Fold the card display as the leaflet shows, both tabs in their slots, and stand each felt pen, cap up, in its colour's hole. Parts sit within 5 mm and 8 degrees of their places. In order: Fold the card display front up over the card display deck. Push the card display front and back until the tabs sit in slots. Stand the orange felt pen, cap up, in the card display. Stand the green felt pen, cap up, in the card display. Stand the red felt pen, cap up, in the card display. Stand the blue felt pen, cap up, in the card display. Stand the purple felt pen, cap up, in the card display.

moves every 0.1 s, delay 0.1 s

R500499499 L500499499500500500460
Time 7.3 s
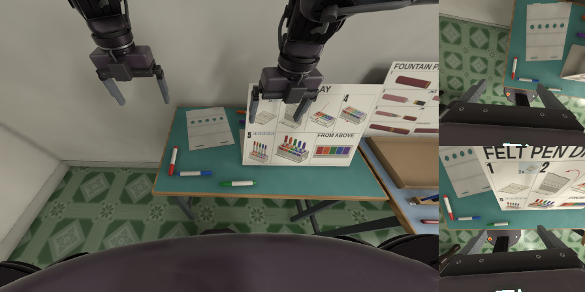C554 R535571324500600500600500506110e592494273 L448566336500600500600500505110e412491269

R500498500500495500500 L501500499501504498460
R500497501500488500500 L502502499503511496460
R498495503500484501500 L504504498505516494500
R497492506500482501500 L506506498505517493460e479513499
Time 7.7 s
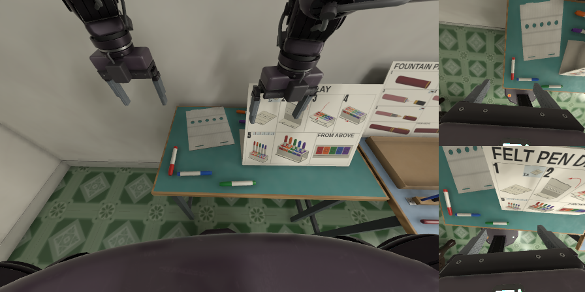C554 R535570324500600500598500518110e591494273 L449567336504600502600496494087e409492268

R498489509499482501500 L509508499504516493460e481515503
R498488511499483500500 L511510500504516494460e483515504
R497486513500483500500 L514512500505517494460e483519507
R497485513500482501500 L515514499505516493473
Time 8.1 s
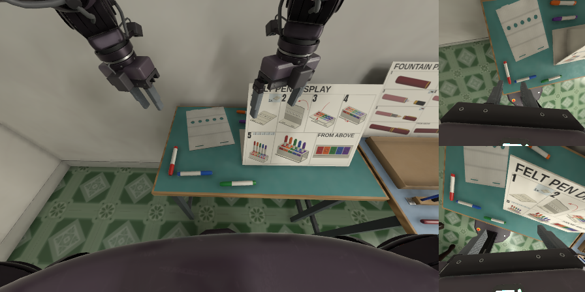C554 R534565330499600498588502547110e585490273 L454572336517598507593487465023e399500268

R497484513500482501500 L517516499505516493500
R497484513500482501500 L519517499505517493500
R497485513500483500500e476491501 L520518499504516494500
R497486513500483500500e474491500 L521519499504516494500
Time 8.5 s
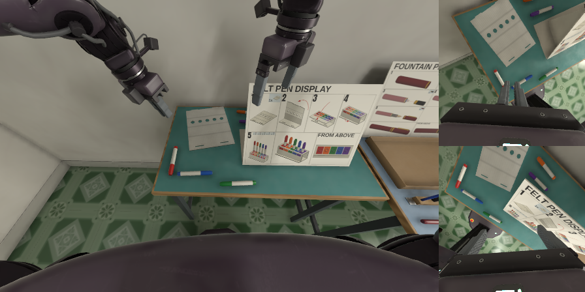C554 R533558336498600497572503570110e577487273 L463580336529595508579481442010e394506271

R498487512500482501500 L522521499505516493500
R498488510500482501500 L522521499505516493500
R498491507500483501500 L523521499505516493500
R499494504499483501500 L524521499505517493500
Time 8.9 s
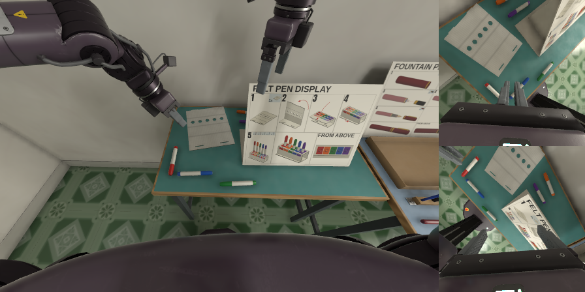C554 R531553341498600496550505587110e568484273 L473590336540591506559479422010e394512275

R501496502499488500500 L523522499504517494500
R501498500500495500500 L523522499504516494500e508509516
L523521499505516493500e509510516
L522520499505516493500e509512517
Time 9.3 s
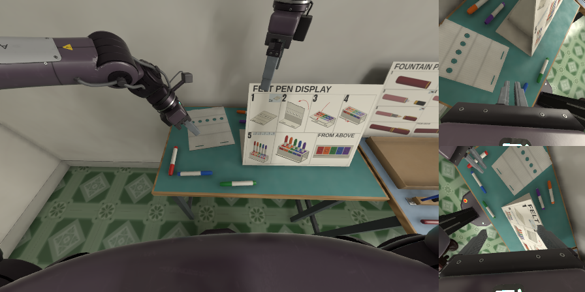C554 R531552342498600495540506592110e566483272 L483600336550587500535480408010e397517282

L521520499505516493500e510513517
L520519499505516494500
L519518500505516494500
L519516500505516493500
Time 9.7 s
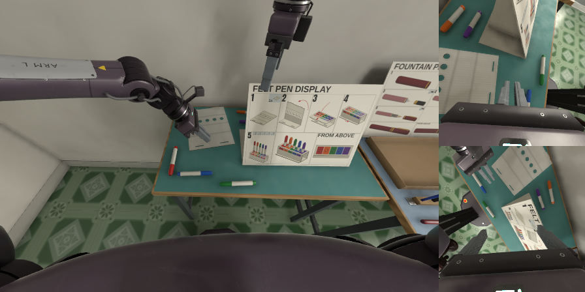C554 R531552342498600495540505592110e566483272 L492609336557582492509485402010e401522289

L517515499504516493500
L515513499504516493500
L513511499505516494500e511516513
L510510499505516494500
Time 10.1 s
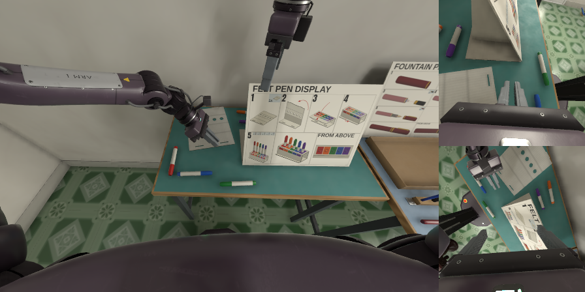C554 R531552342498600495540505592110e566483272 L498615336562577483485490402010e406526294

L508507499504516493500
L506505499504515494500
L504503499504511496500
hold
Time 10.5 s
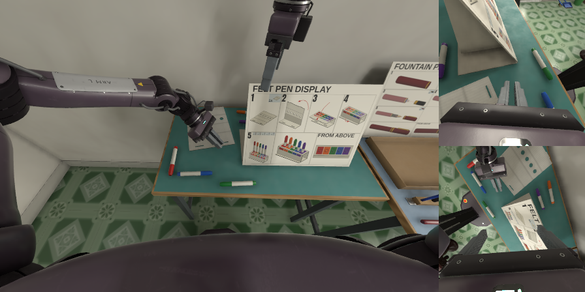C554 R531552342498600495540505592110e566483272 L501618336564572473461500408010e411531299

hold
hold
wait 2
R500500498 L500499498
hold
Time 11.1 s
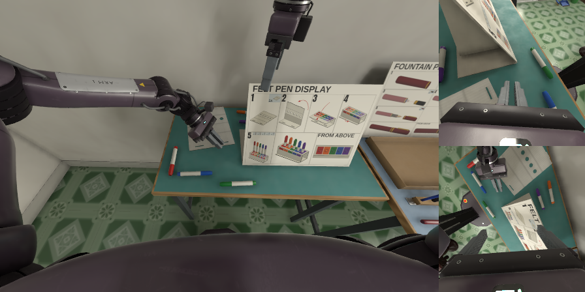C554 R531552342498600495540505592110e566483272 L502618336564572473460500408010e411531299

R500499498
hold
hold
B500499501
B502496508
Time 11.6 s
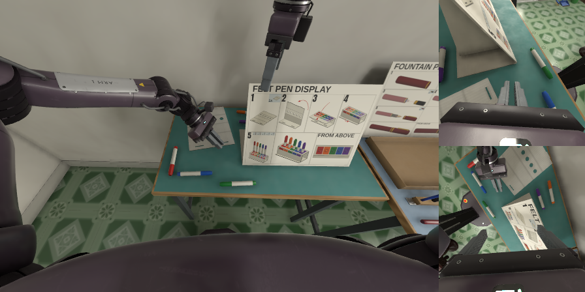C554 R531552342498600495540505591110e566483272 L501618336564572473460500408010e411531299

B506490520
B510483534
B513476546
B516471555
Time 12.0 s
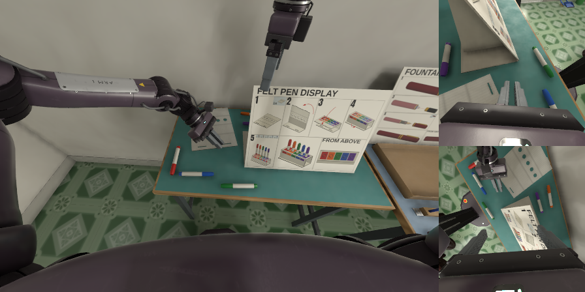C554 R531552342498600495540505591110e567483275 L502618337564572473460500408010e412531298

L501499499 B518467563
B520465569
B522464572
B522464572
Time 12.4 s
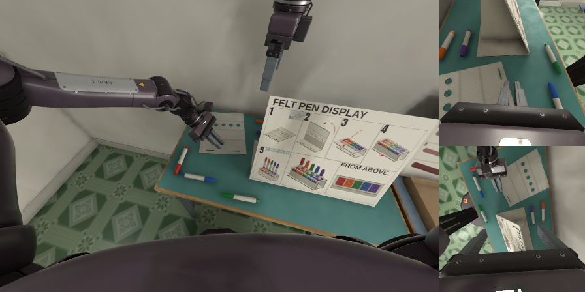C554 R531552342498600495540505592110e566483276 L501618337564572473460500408010e411531298

B521465570
B519467565
B517470558
B514475549
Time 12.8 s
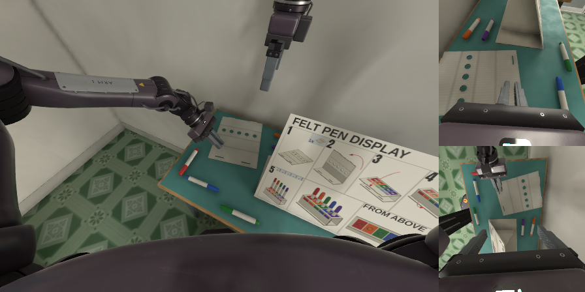C554 R531552342498600495540506592110e566483274 L501618336563572473460500408010e411531297

B510481538
B506487525
B503494512
hold
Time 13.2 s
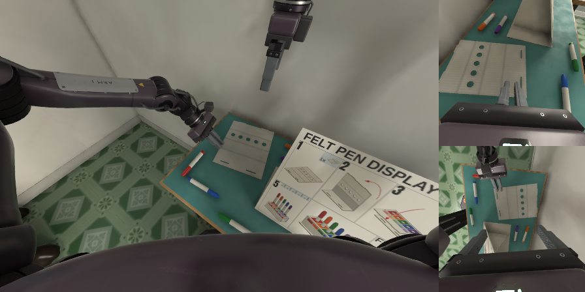C554 R531552341498600495540506592110e566483272 L501618336563572473460500408010e410531298

hold
hold
hold
hold
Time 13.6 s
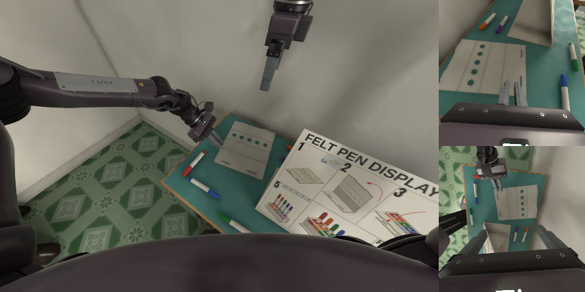C554 R531552342498600495540505592110e566483272 L501618336564572473460500408010e411531299

hold
hold
R500512503 L501511499
R500526508 L503522500
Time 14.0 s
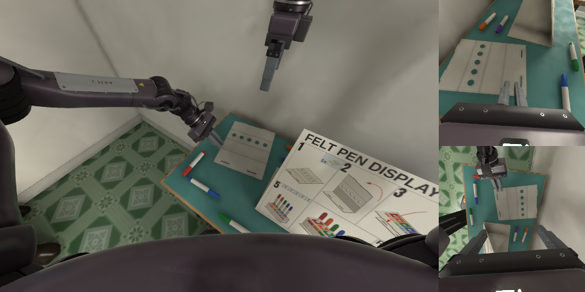C554 R531553342498600495540505592110e567484274 L501618336564572473460500408010e412532299

R500538512e512519528 L503523500
R500545514 L501518500
R500548514e510527532 L500510499
R499548514e507529531
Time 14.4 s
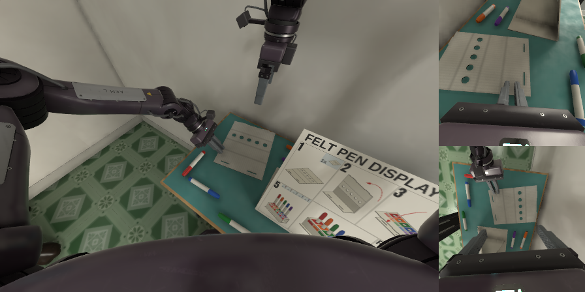C554 R531571348498600495540506591110e572494285 L502628336563572472460500408010e413537301

R500548515e503528529
R500548515e502531529 L500499499
R499548515e501536529
R499549515e498536526
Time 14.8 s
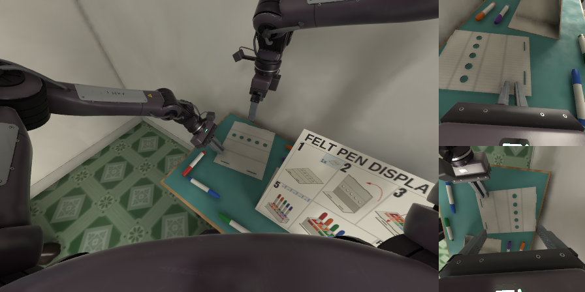C554 R531593355498600495540506592110e574508298 L502628336564572473460500408010e413537301

R500549515e496537524
R500548515e493537522
R499544514e490534518
R499539512e491533515
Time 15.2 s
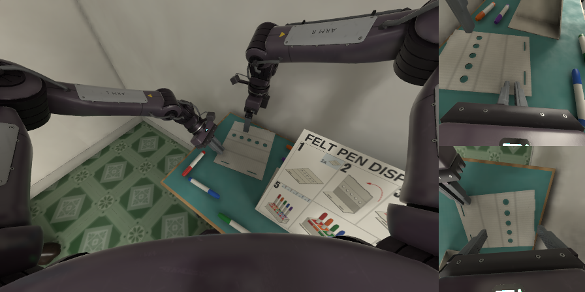C554 R531615362498600494540506591110e572523307 L502628336563572473460500408010e413537301

R500530509e492527511
R500519505
R500509502
hold
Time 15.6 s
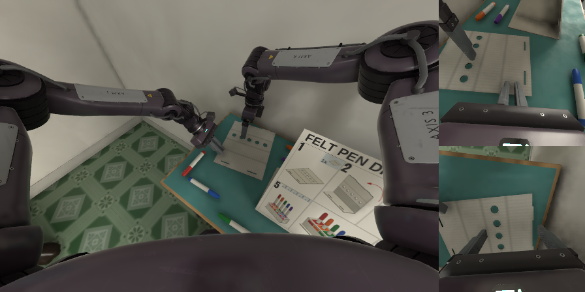C554 R531627366498600495540506591110e570530310 L502628336564572473460500408010e413536301

hold
hold
L500500499
L500505499
L500511499
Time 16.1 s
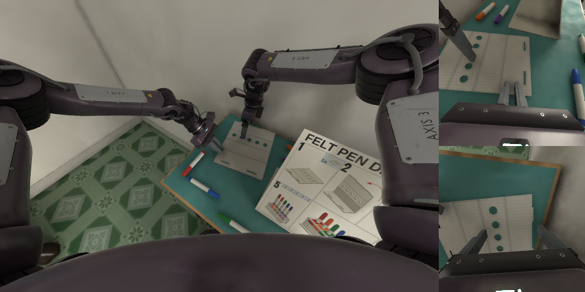C554 R531627366498600495540506591110e570530310 L502628336564572473460500408010e413537301

L500513499
L500510499
L500512499
hold
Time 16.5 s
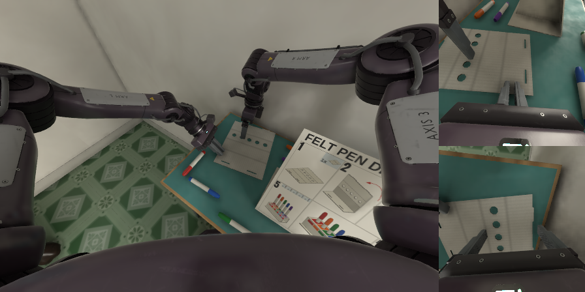C554 R531627367498600495540505592110e570530311 L503631337564572473460501408010e414539302

hold
hold
hold
R501508500
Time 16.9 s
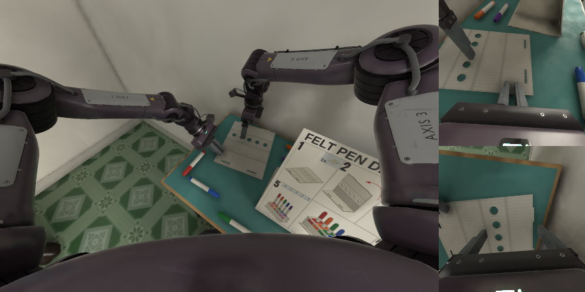C554 R531627367498600495540505592110e570531311 L503631337565571472460501408010e414539303

R501515499
R500514498e502514503
R499509498e503512502 L500511499
R498504495
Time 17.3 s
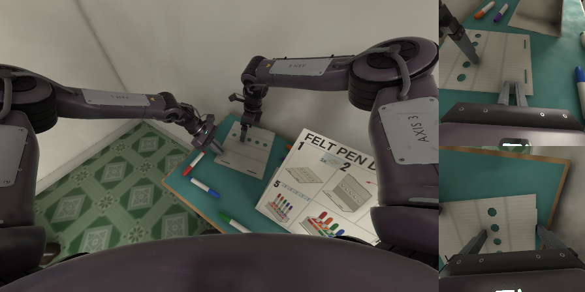C554 R530632367498600496540505591110e571535312 L502631337565571472460501408010e414540303

R498502492 L500510499
R498499493
R499495495
R499487496
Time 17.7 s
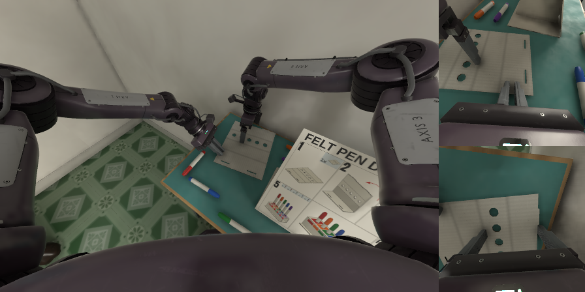C554 R530632365498600496540504591110e572534311 L502631337564571472460500409010e414539302

R499484497
R500500501 L500509499
R501517504 L500509499500499501500
R501515501 L500510499
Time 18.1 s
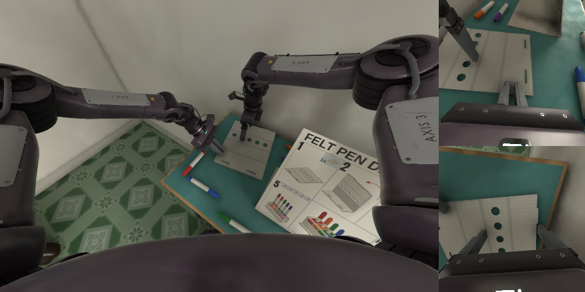C554 R530632366498600495540505592110e571535312 L502631337565571472460500409010e414539303

R499504496
R498498494
R498492494497499501500
R498483496496499502500
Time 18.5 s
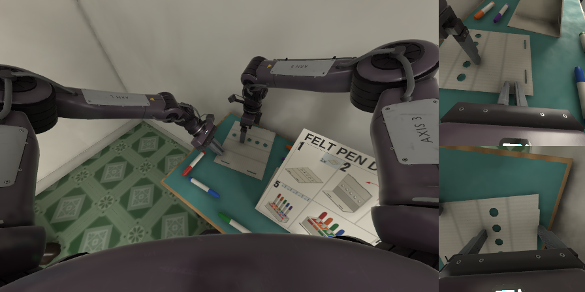C554 R530631365498600495540505592110e572535311 L502631337565571471459500409010e414540302

R497476495496500502500
R496470493495500502500e494481496
R495467490494499503500
R494465487494499503500
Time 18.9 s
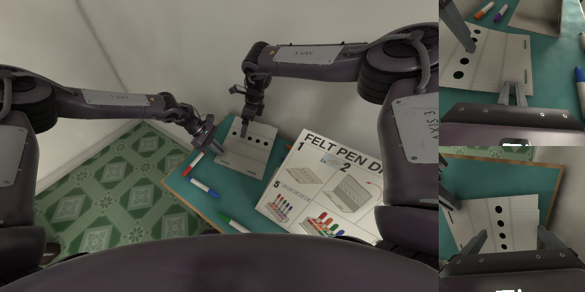C554 R529619363495599489540512591110e571528310 L502631337565571471459500409010e414540302

R492465484495500502500
R491466481e499477491
R490470479498499501500e500475489
R493488485495499503500e495489496
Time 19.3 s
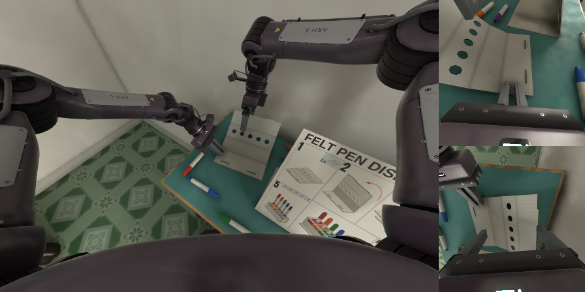C554 R526604357494599485540516590110e572518306 L502631337565571472460500409010e414540302

R497505494492499504500
R498509497493499503460
R498505496496499502460
R497503495498499501460
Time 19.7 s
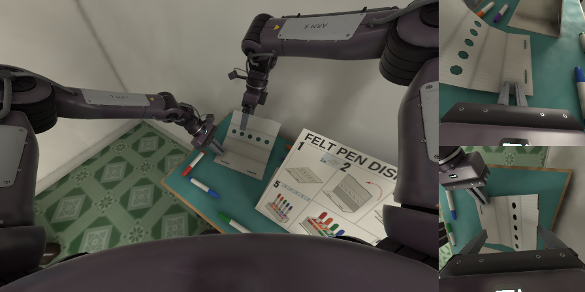C554 R526605356491598480539522589110e569518306 L502631337565571471460500409010e414540302

hold
hold
R498502495498499501460
R498501496498499501460
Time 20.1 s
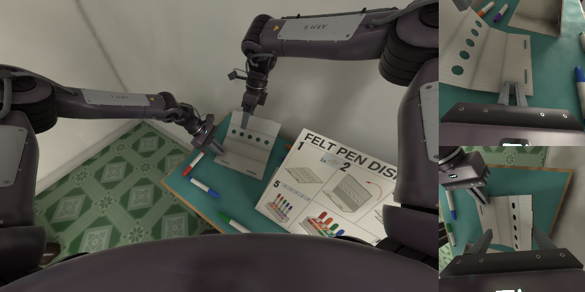C554 R526606356491598480539522589071e570519306 L502631337565571472460500409010e414540302

R498501496498499501460
R498501497499500501460
R499502498499500500460
R499501498499499500473
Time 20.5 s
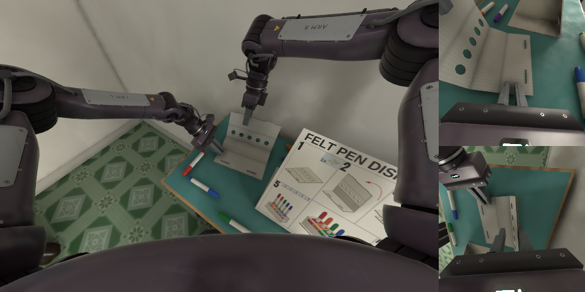C554 R526606356491597479539523589013e569519307 L502631337565571472460500409010e414540303

hold
hold
hold
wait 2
R496501490506500497500
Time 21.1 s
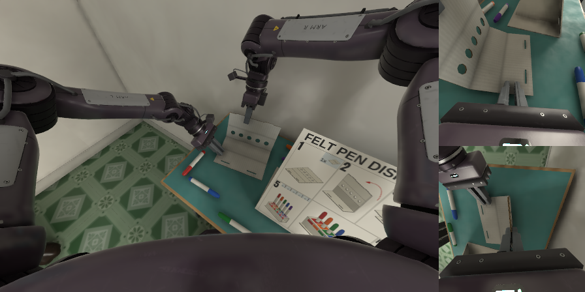C554 R526606356491597479539523589002e569519306 L502631337565571472460500409010e414540302

R494500483513500494500
R492499480516500493500
R492501481516500493500
R492503481516500493500
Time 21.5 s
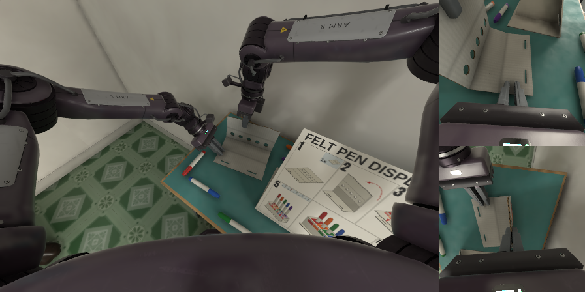C554 R523605349502600504541496591002e578515302 L502631337565571472460500409010e414540303

R492505481516500493500
R493507482516499493500e491491498
R493508482516499493500
R493509483515500493500
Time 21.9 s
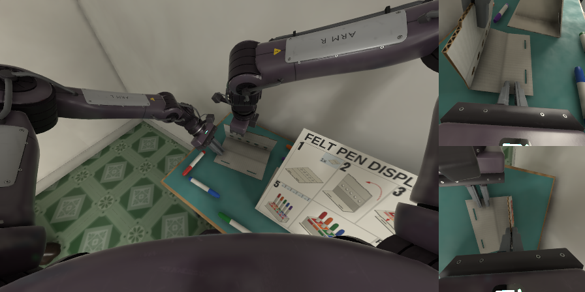C554 R520608342514594530538467586002e574511301 L503631337565571472459500409010e414540303

R493507483514500494500
R493492482e480483493
R493476481498499501500e495474482
R491469478492499504500e505472477
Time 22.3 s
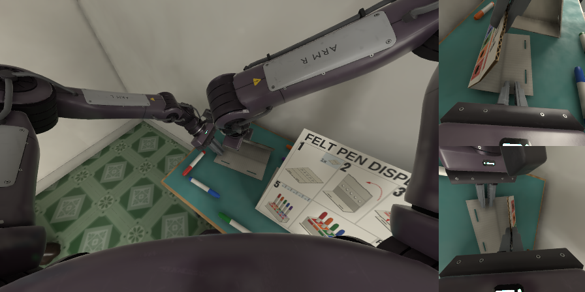C554 R518606337519588543536453580002e566507300 L503631337565570471459500409010e414540302

R491471476490499505500e509478479
R495483487495499502500e506489488
R502497503502500499500e498498498
R510507519509500496500e490502504
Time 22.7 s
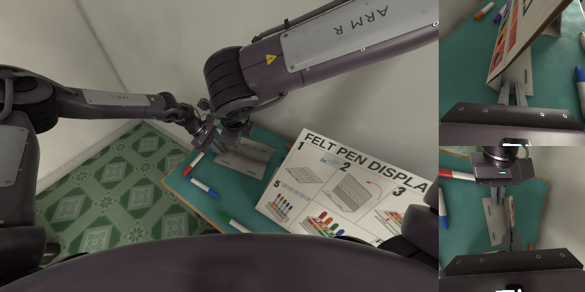C554 R515597331517591537537459583002e567498293 L503631337565571472459501409010e414540303

R515515531514500494500e483505509
R517519537517500493500e478510512
R517520537518500492500e474513513 L500511499
R515520533518500492500e468516514
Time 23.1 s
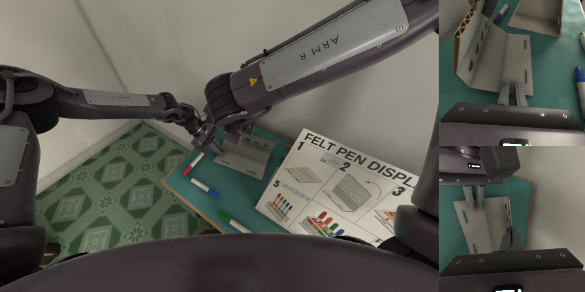C554 R521605346524579556532439572002e559502298 L503631338565571472460501409010e414540303

R513519526518500492500
R509514516515501493500
R505507507510501495500
R502499501503501498500
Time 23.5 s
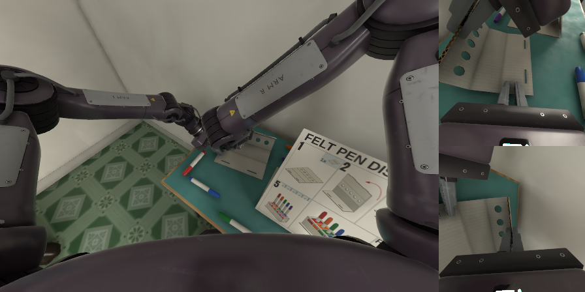C554 R525612353530564571526423558002e547508302 L503631338565570472460501408010e415540303

R501494498496501501540
R500488494490501504540
R498485492486501506540
R498486492485501506540
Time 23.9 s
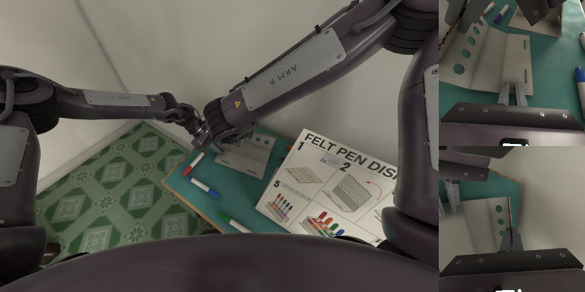C554 R524607351526575561530433568002e557504299 L503631338565570472460501408010e414540303

R499489494485501506540
R499491497484501507540e525497493
R500491500484500507540e523499494
R503487504484500507540e521500496
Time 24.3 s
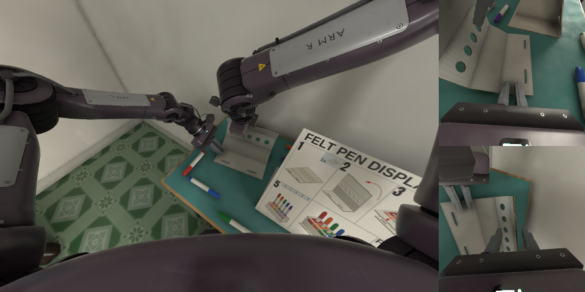C554 R523602349519589541536455582044e568502296 L503631338565570472460501408010e414540303

R505484508484500507540
R505482511484500507535
R506482514484500507500
R510488521485500507500
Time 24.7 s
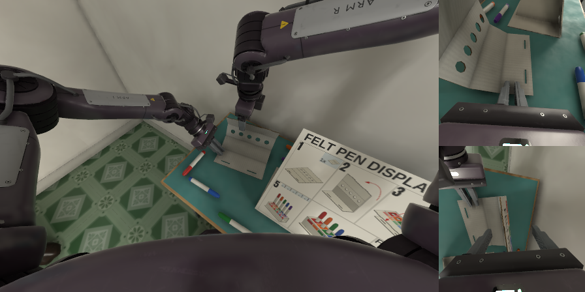C554 R525595354508598518540480590094e574503296 L503631338565571472460501408010e414540303

R512495526486500507500
R511500525490500505500
R509502520493500503500
R505501510
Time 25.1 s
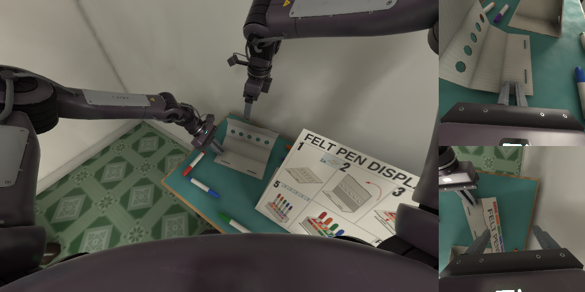C554 R530594364500600501540499592094e569508300 L503631337565570472460500408010e414540303

R502500503 L499510498
hold
hold
hold
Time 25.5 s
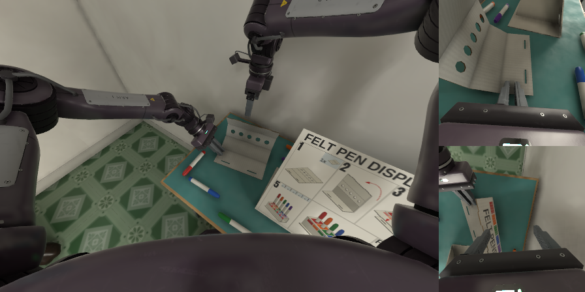C554 R530594365500600500540500592094e568508301 L503631337565571472460501408010e414540303

hold
R500501500
R501501501
hold
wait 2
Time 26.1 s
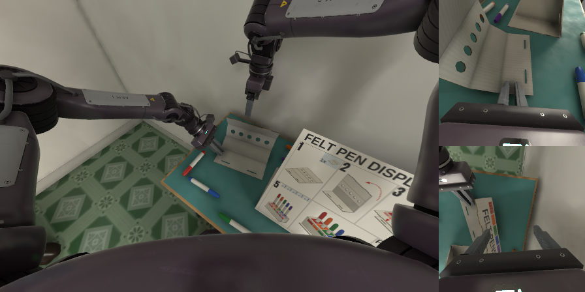C554 R530594366500600500540499592094e568508301 L503631337565571472460501408010e414540303

R500516501
R500529501499500500500e502520512
R496526491494500502500e504523512
R491516479490500505500e504515507
